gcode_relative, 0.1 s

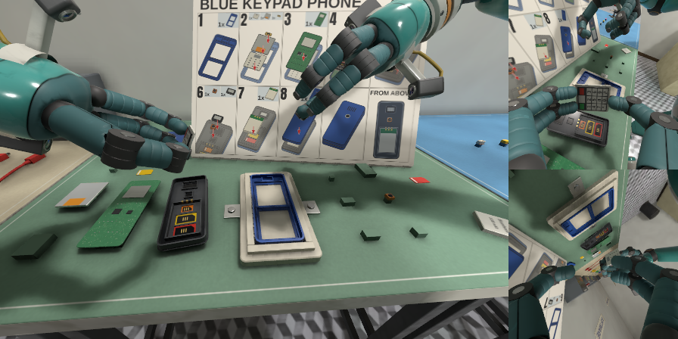R 382 -164 121, 7 79 -61, -76 44 48, 46, tips 0 -32 130, 12 31 131, -12 31 131. L 376 -27 100, -3 -86 -51, -99 -5 15, 39, tips 0 28 129, 12 -28 130, -12 -28 130. Base. Head -21 34. Camera 190 -31 189, 77 -29 -56, -36 -93 0

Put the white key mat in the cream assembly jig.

T1 G91 G1 X2.5 Y15.8 Z1.1 A4.0 B7.0 C-3.2 S46.7
T2 G91 G1 X2.2 Y2.9 Z3.3 A-3.0 B1.5 C0.6 S24.1
